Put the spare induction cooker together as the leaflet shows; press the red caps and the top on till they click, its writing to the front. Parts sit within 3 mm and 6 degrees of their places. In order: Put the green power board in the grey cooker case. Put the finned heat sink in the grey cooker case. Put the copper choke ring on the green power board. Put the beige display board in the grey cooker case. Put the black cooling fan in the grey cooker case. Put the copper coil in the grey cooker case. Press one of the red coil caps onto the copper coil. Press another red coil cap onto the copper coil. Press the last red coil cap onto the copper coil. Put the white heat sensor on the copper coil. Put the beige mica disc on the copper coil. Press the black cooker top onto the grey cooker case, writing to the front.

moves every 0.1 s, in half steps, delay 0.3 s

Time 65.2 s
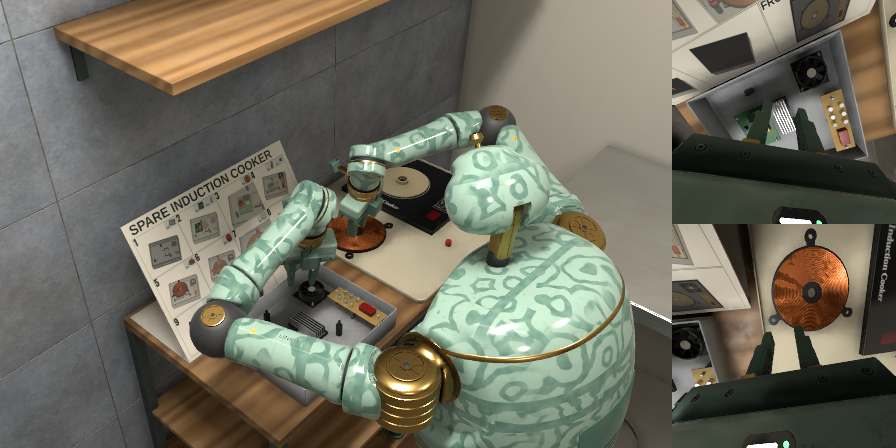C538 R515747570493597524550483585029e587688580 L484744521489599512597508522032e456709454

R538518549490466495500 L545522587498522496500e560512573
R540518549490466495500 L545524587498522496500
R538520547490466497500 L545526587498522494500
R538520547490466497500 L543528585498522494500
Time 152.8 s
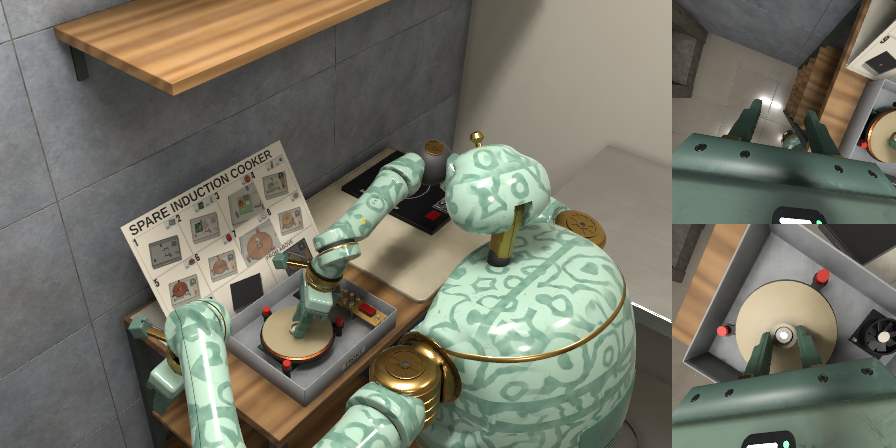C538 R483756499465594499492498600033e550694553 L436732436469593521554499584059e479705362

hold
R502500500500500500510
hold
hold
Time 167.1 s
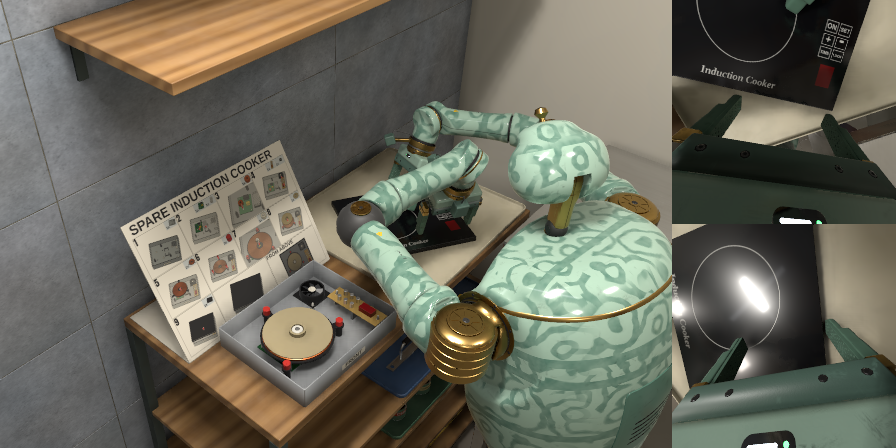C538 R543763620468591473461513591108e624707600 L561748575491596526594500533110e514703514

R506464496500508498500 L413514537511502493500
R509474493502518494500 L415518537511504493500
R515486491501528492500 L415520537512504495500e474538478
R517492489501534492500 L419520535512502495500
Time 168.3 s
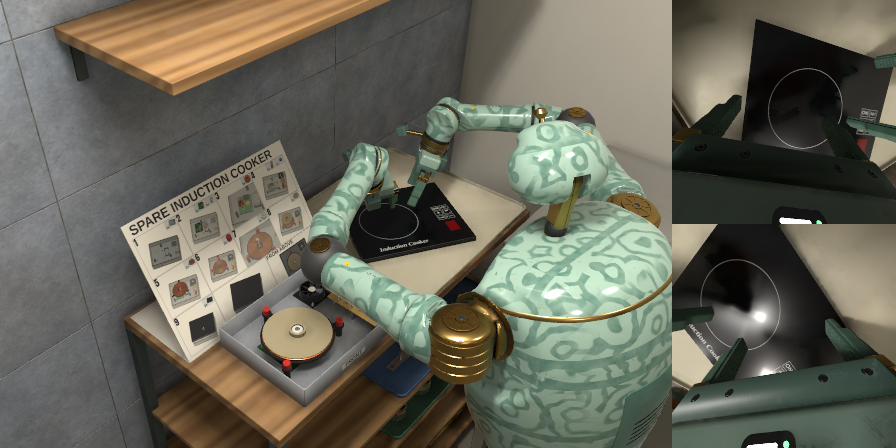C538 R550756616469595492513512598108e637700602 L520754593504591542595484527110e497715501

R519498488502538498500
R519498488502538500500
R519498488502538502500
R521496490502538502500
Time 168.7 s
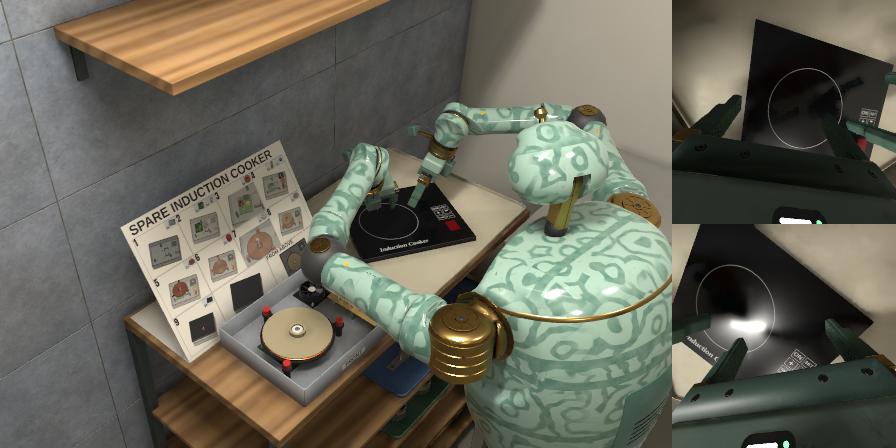C538 R554755614469595503540510591108e642699602 L520754593503591542595484527110e497715501

R521496488500538504500
R519496488500538504500
R519496488502536506500
R519496488502538506500e512490497
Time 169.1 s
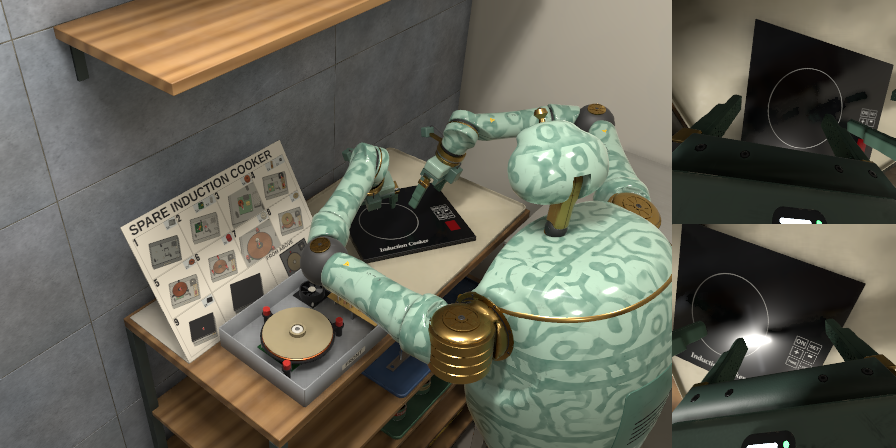C538 R558755612470594514564510576108e647698602 L520754593503591542595484527110e497715501

R519496488502538506500
R517496491503534508500
R515498493503526508500
R511498493502520504500
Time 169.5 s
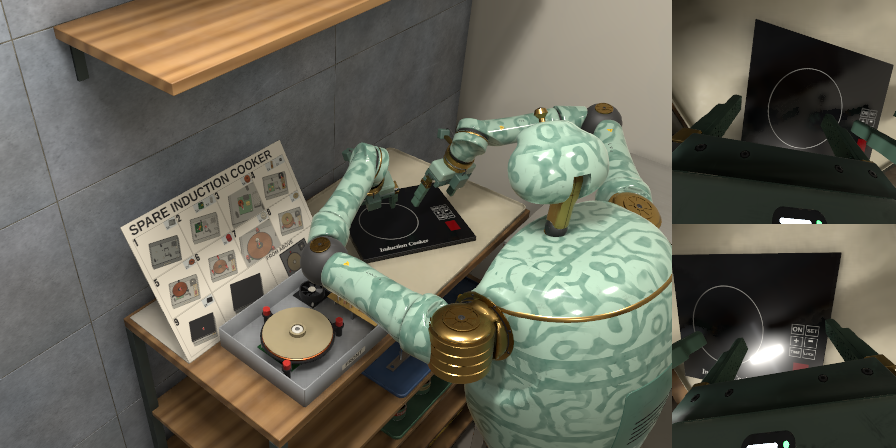C538 R562754609470593524583513555108e650697601 L520754593503591542595484527110e497715501

R506498496500510502500
hold
hold
hold
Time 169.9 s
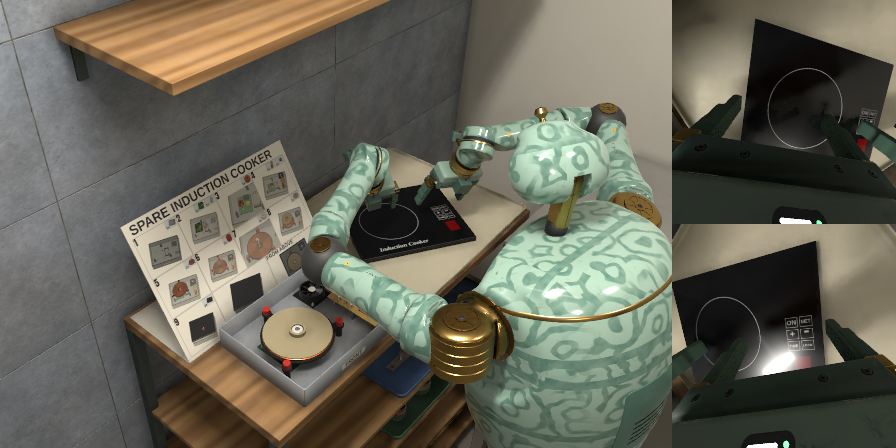C538 R565754608471591531591516539108e653697601 L520754593503591542595484527110e497715501

hold
R500514498502502500500 L500514498
R502528498 L500530498500502502500
R502532498502502498500 L500536498
R502530498 L500532498
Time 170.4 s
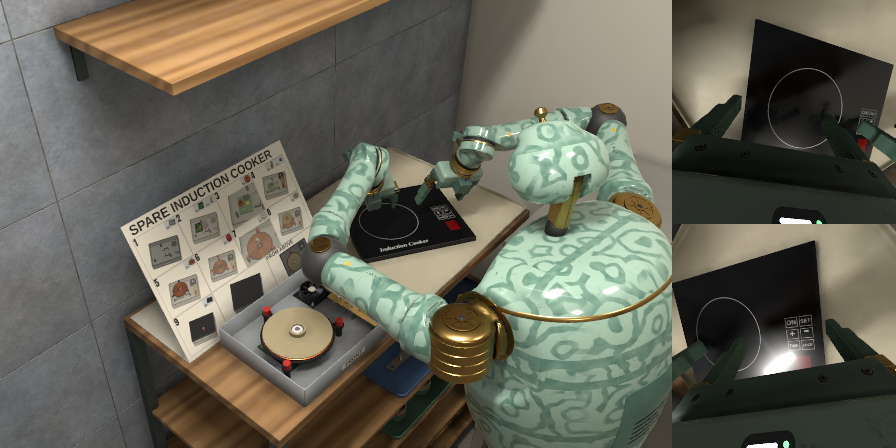C538 R565754608471591530591516539108e653697601 L520754593503591542595484527110e497715501

R500526498500502500500 L500528496
R500524498 L502524498
R492514495 L512514503
R483504491 L521504506
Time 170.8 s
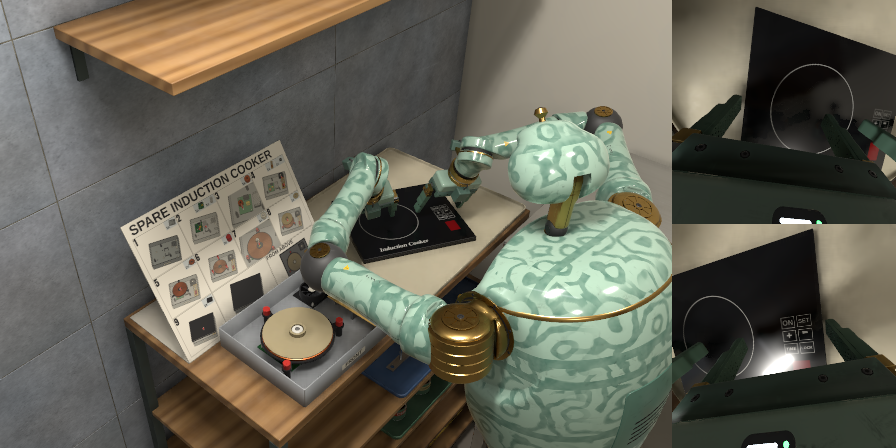C538 R565760608472591532591515538108e651700602 L520761593503591542595485526110e497719501

R483502493 L516502505
R485500493
hold
hold
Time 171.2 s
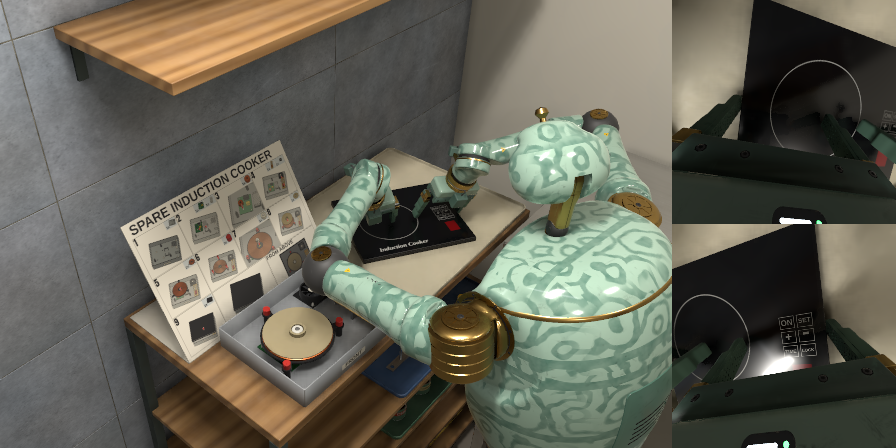C538 R564764608474591533592514537110e649701602 L520765593501591542595486527110e498721501

R485476493 L518478503
R485454491 L518456501
R489430483501494508500 L523430490
R492420471501490508500 L530422471504500496500
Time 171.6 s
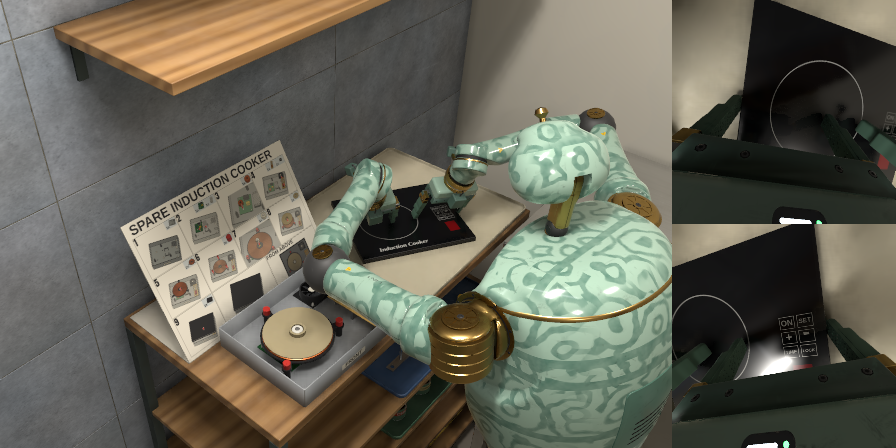C538 R564764608475591533593512536110e648701602 L520765593500591541595488527110e498720502

R494432452500486506500e507466493 L534434447504494496500
R499454434498482506500e505474494 L540456425502490494500
R500474422498478506500 L543476412502488494500
R499488420498478506500 L543488408502488494500
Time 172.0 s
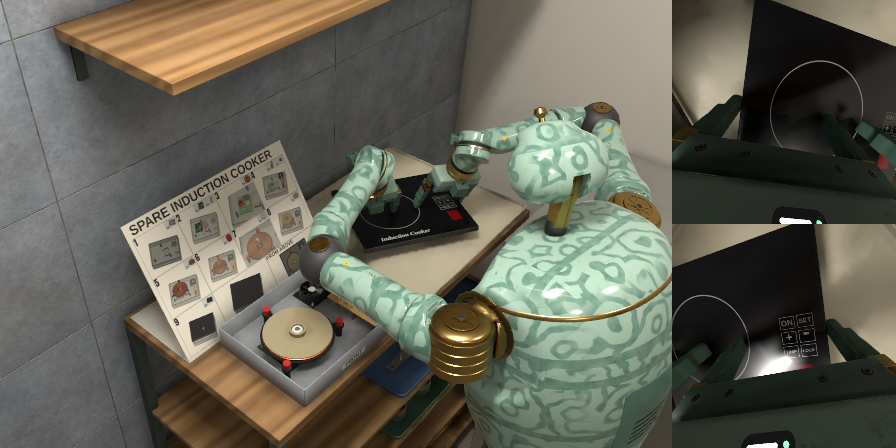C538 R565753605474591532592513537110e650696601 L521753590499591542595488529110e496713500

R493492416498478506500 L537494407503488494500
R485494415499478508500 L528496405503488494500
R471494414499478508500 L514496407503490494500
R459494417498478506500 L501496412503490494500e471514442
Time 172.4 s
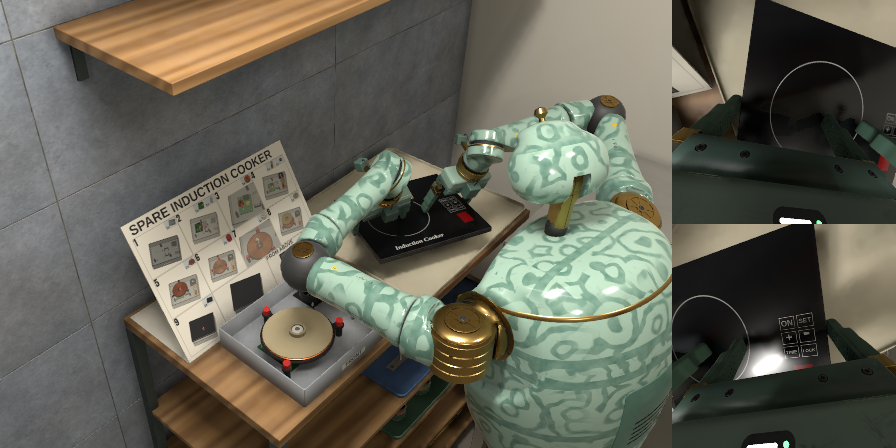C538 R567748591472591529587512547110e651692600 L525748572494591541591488541110e488710491

R443494420498478506500 L485496419502490494500
R434496425497480508500 L474498426502492496500
R426496430497482508500 L464498433504494496500
R420496432499484508500e410494479 L459498437504494496500
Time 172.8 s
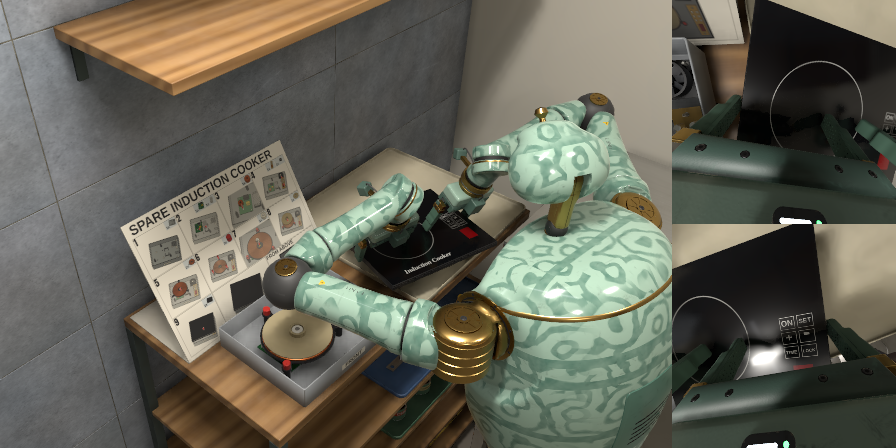C538 R564748576468591526581512558110e642690600 L525748551489591541585487551110e481710479

R418496432499484508500 L453496442504494496500
R418494432497484508500 L453496444504494496500
R418494434497484508500 L455498443506494496500
R418494432497484508500 L453498444506494496500
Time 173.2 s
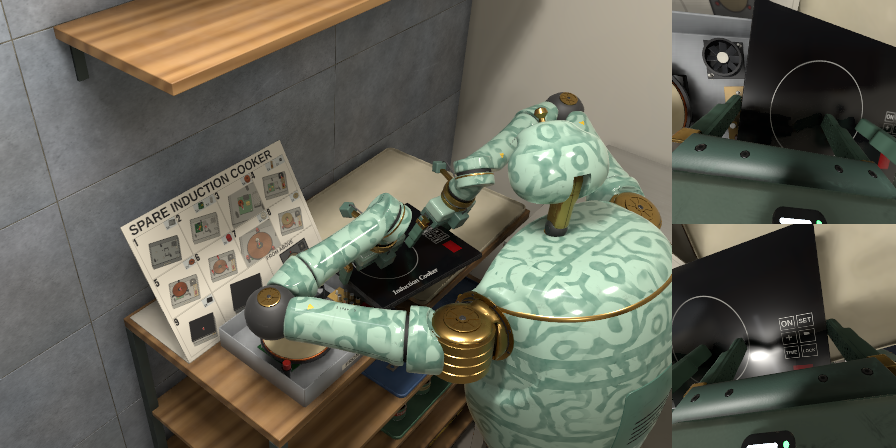C538 R552749563466591522575512565110e624688597 L515749535486591539580488558110e475711461

R418494430497484506500 L453496444504494496500
R418496430497484506500 L453496444504494498500
R418496432497484508500 L453496446506494498500
R422494432497484508500 L456498447506494498500
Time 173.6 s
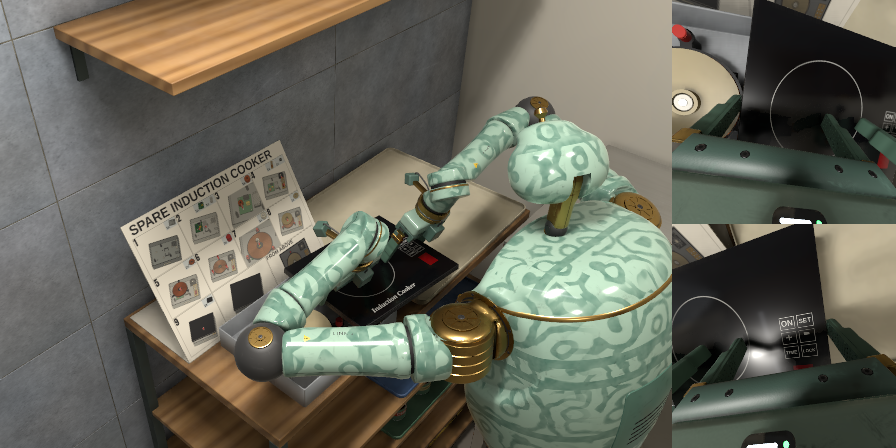C538 R536749551465591520570512570110e607689591 L503749520483591538575487564110e474712440

R433492441495486508500 L465496459506496498500
R450492452495488508500 L478496474504498498500
R469494468 L495496492504500498500
L506496503
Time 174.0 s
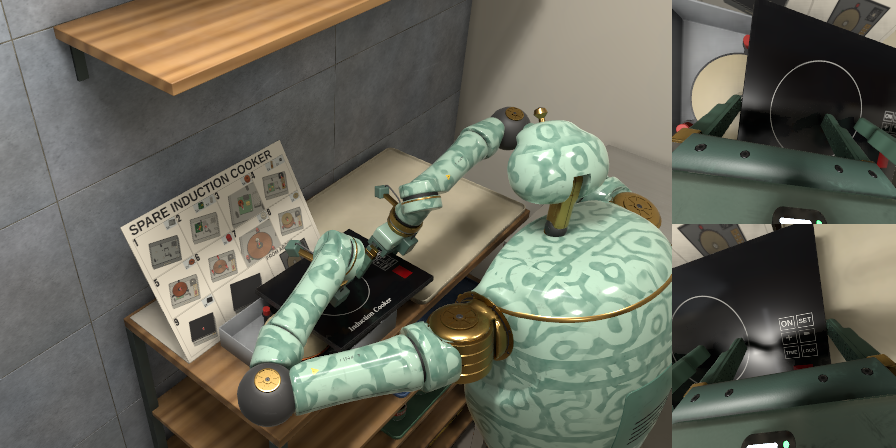C538 R521750540464592517564511576110e593690581 L490749506480591537570487570110e478711419

R489492483
R491492483
R488492481 L511496509506504496500
R477494468 L500496496
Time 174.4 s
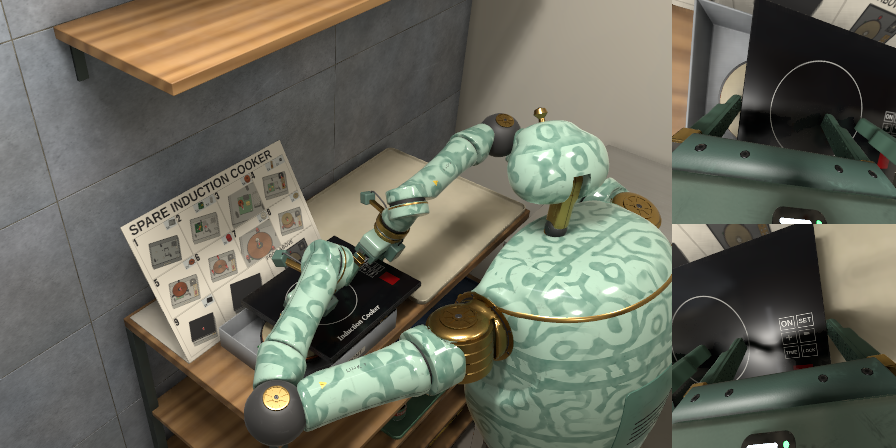C538 R516750536463591516562512578110e588691577 L485749501479591536568488572110e481711412

R464494451 L486498481
R455494435 L477498466
R450494430497494506500 L473498460
R452496434 L475500466
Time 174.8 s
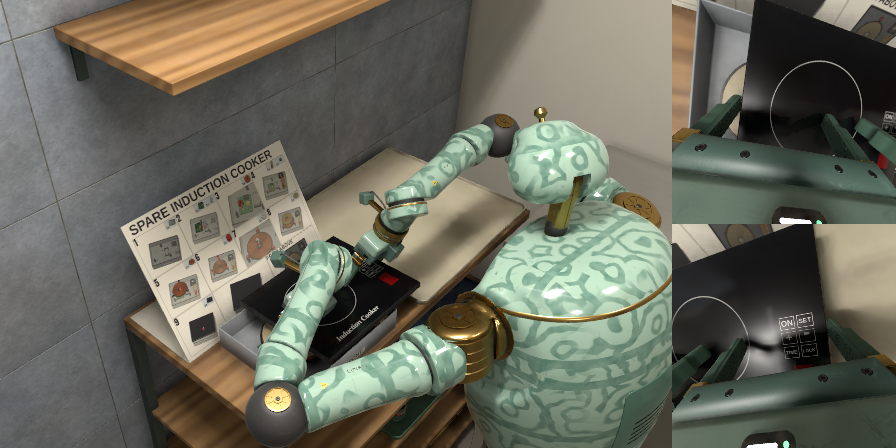C538 R514750535463591516562512578110e587691576 L484749500479591536568487572110e482710410

R459500443 L482502473
R473506458 L495508490
R484510473 L508512505
R490512481 L515514513
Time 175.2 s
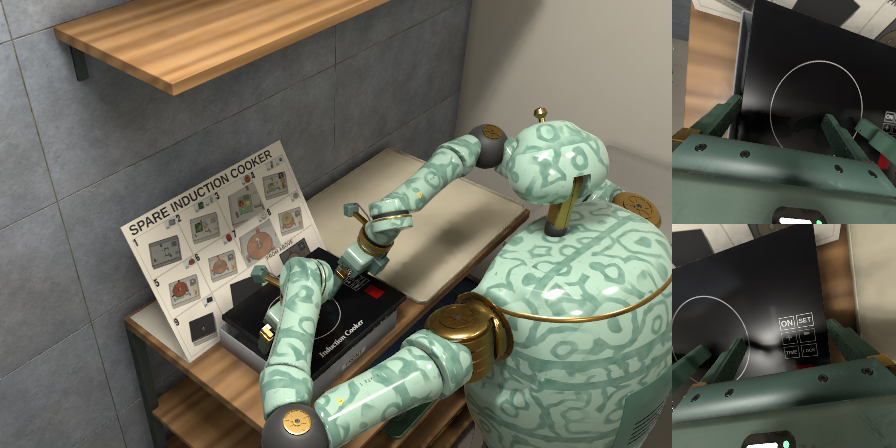C538 R506750525463591516562511578110e579692566 L476750490479591536568487572110e489708398

R491510483 L515512515
L517508513
hold
R491504483 L515504513
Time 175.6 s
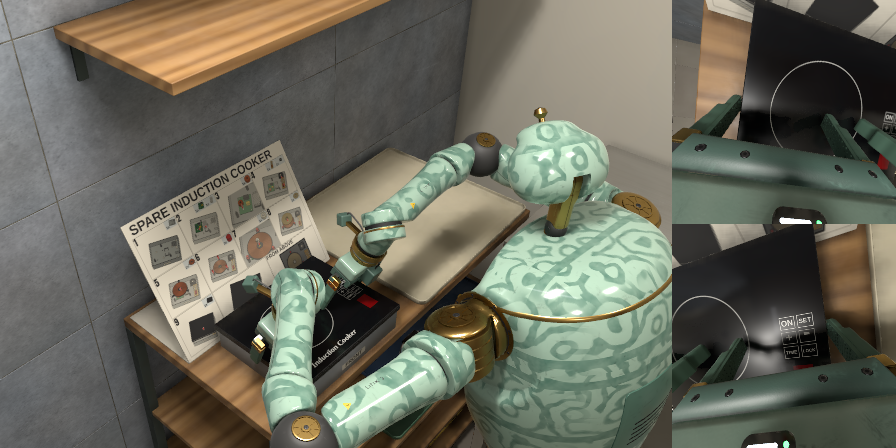C538 R504753522463591516562511578110e577694562 L473753487478591536568488572110e491707395

hold
hold
R494502480 L519502512
R498500480 L523500512
hold
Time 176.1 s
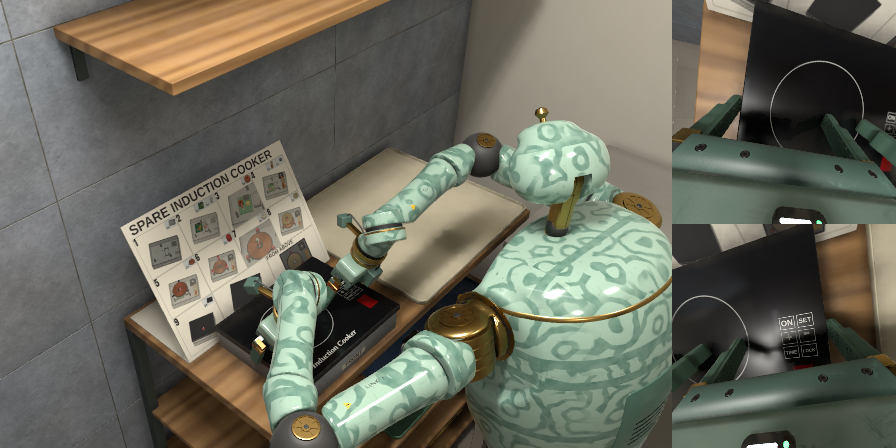C538 R504753522463591517562510578110e576694562 L473754487477591536568489572110e491707396

hold
R491496483 L515498513
R487498483 L511500513
hold
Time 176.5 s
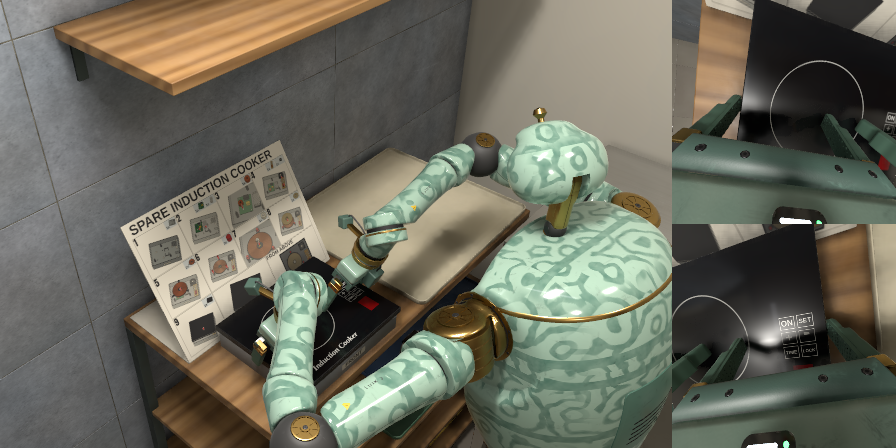C538 R504754522462591517562511578110e577694563 L474754487478591535568488572110e492707395

hold
hold
R491504483 L513504513
R491510483 L513508513
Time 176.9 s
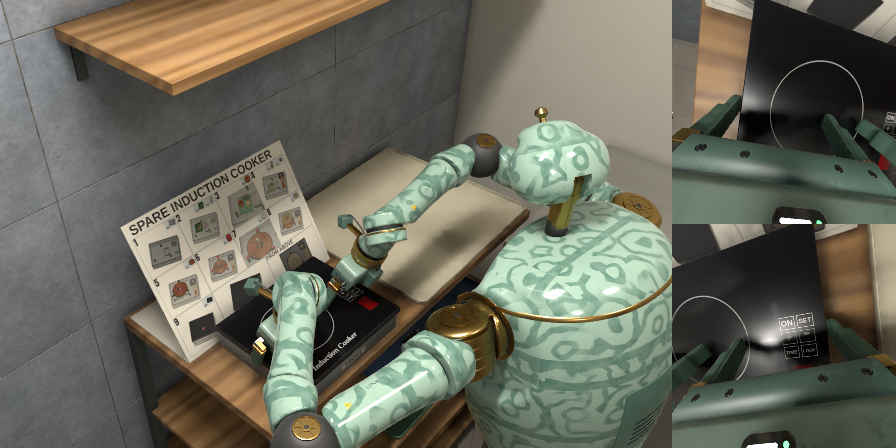C538 R504754522462591517562511578110e576694562 L473754487478591536568488572110e492707395

R491514485 L511514511
R491516485 L511518511
R491516485
R491514485
R491508485 L511506513
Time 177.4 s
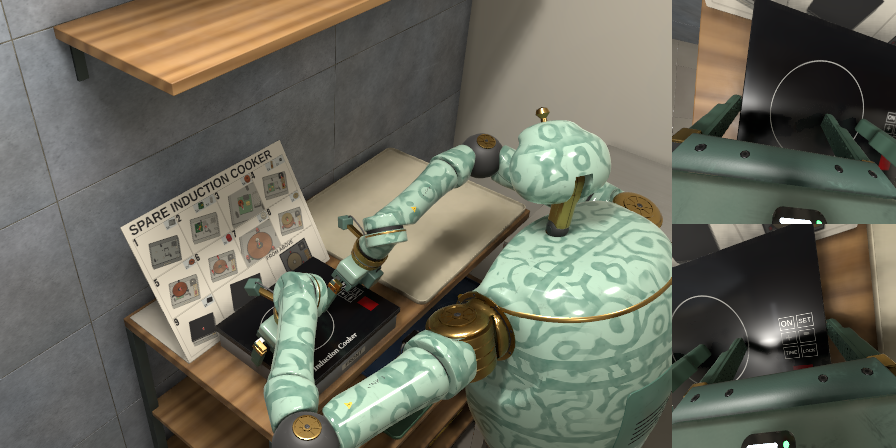C538 R504755522462591517562511578110e576695562 L474755487477591536568489572110e492707395

R489500483 L511500513
R489494483 L511494513
R489488483 L513488513
L513486513
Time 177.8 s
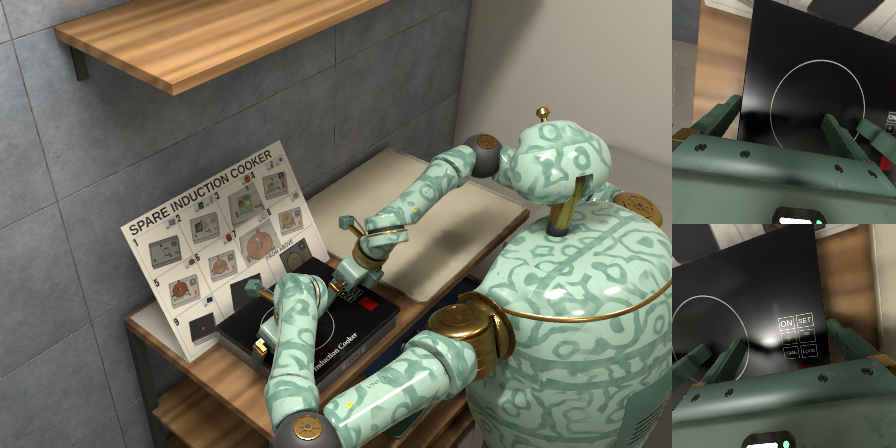C538 R504755522461591516561512578110e577695563 L474755487477591536568488572110e492707395

R491488483
hold
hold
L515492515
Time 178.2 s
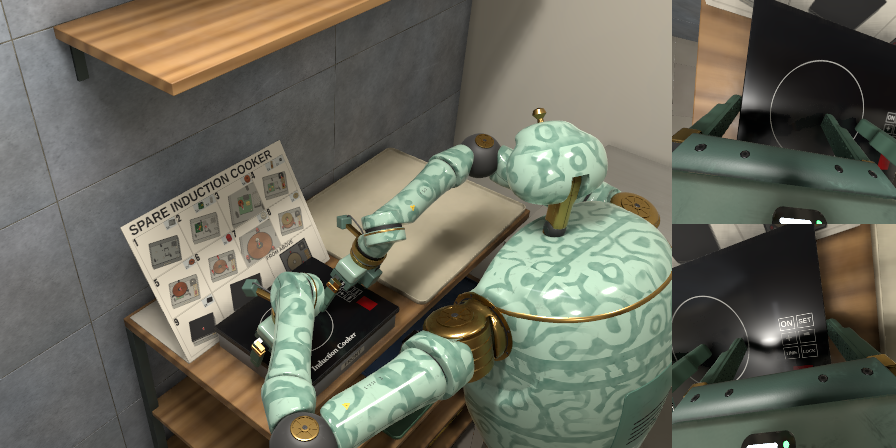C538 R503755522462591516561512578110e577695563 L473755487479591536568487573110e492707395

hold
R492492481 L515496515
R492496481 L515498515
hold
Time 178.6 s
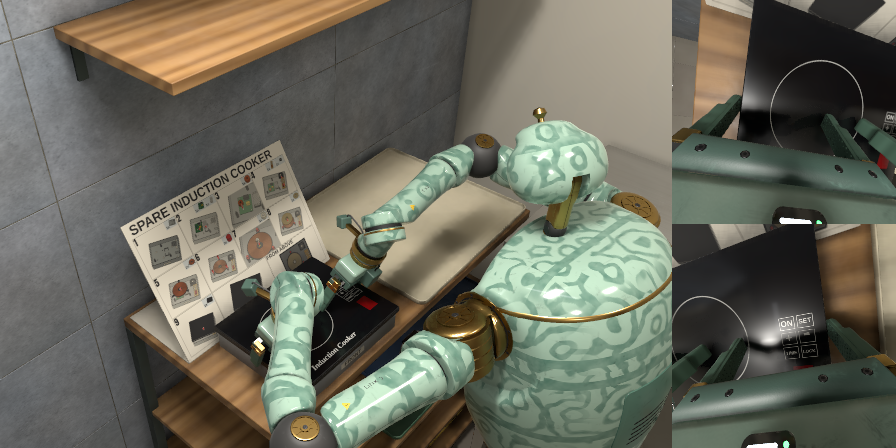C538 R503755522462591515562512578110e577695563 L473754487479591536568487573110e492707395

hold
R505478492 L508480501
R516460501 L501460488
R522438504 L498438480
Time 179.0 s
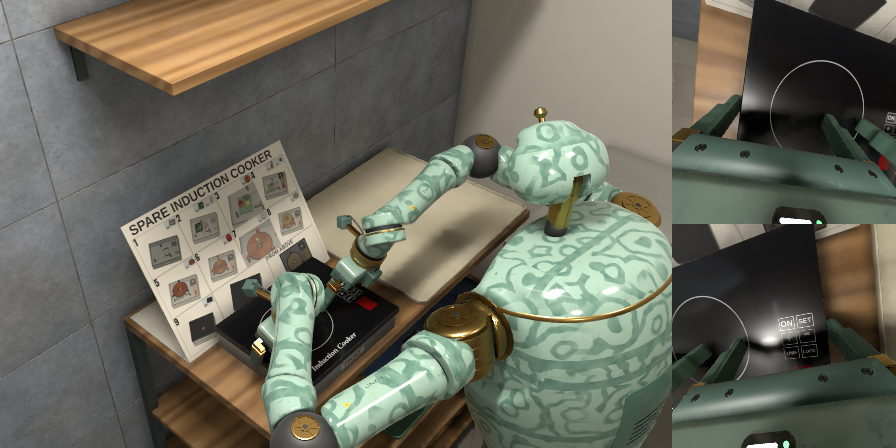C538 R503755522462591516562512578110e576695563 L473755487479591535568488573110e491707395

R526430504 L500430474
R526428500 L502430476e513498487
R526432498 L506432475500500500500e509504489
R522444498 L506444479
